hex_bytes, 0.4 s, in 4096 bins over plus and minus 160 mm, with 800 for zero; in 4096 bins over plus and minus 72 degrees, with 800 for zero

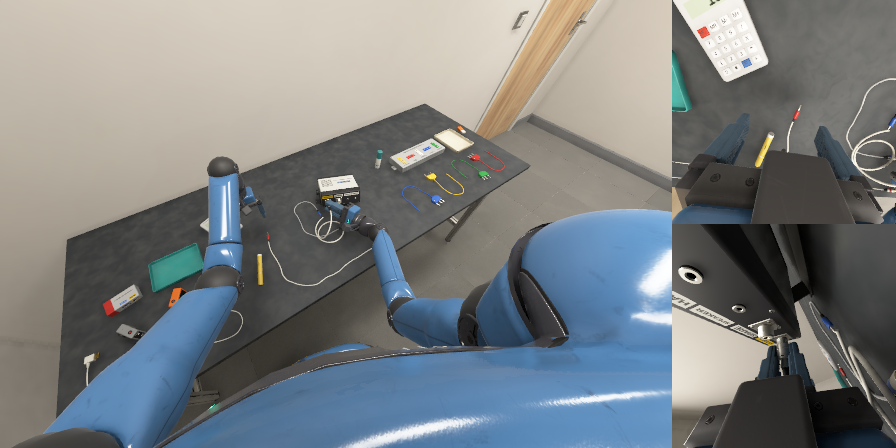R -27 690 574, -81 2 59, -19 94 -29, 17. L -314 648 481, 0 100 0, 90 0 43, 94. Camera 771, 0 82 58, 100 0 0

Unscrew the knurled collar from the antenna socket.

7E97FF7FF6ED8056E4FFF800800800800800800000
